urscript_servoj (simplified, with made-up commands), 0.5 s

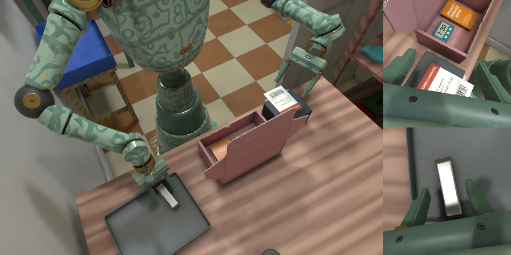R joints 47 63 -90 96 39 -42 -102, 437 -376 62, 50 0 -87, 0 -100 0, 55. L joints 36 30 -27 80 112 -99 -37, 499 170 212, 6 -72 -70, -100 -8 0, 94. Torso joints 505. Base. Camera 766 -427 930, -45 28 -85, 65 76 -9
right: servoj([0.8259, 1.1029, -1.5705, 1.6773, 0.6749, -0.7385, -1.7775])
right: rq_move(128)
left: servoj([0.6277, 0.5281, -0.4694, 1.3940, 1.9541, -1.7217, -0.6393])
left: rq_move(37)
set_torso([0.505])
set_base([0.000, 0.000, 0.0000])

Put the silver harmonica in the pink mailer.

right: servoj([0.7703, 1.0345, -1.5699, 1.5618, 0.5971, -0.6658, -1.7614])
right: rq_move(162)
set_base([0.000, 0.000, -0.0002])
